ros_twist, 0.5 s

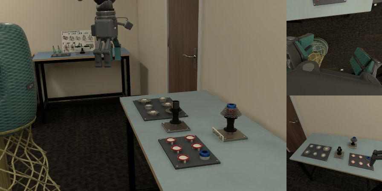R 675 -287 372, 0 0 -100, 0 -100 0, 112. Base. Camera 985 -1292 564, -18 94 -28, 98 18 -3

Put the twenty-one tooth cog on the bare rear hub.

twist: {linear: {x: 0.002, y: 0.003, z: 0.001}, angular: {x: 0.00, y: 0.00, z: 0.00}}
gripper: {position: 0.112}
cmd_vel: {linear: {x: 0.110, y: 0.012}, angular: {z: 0.458}}
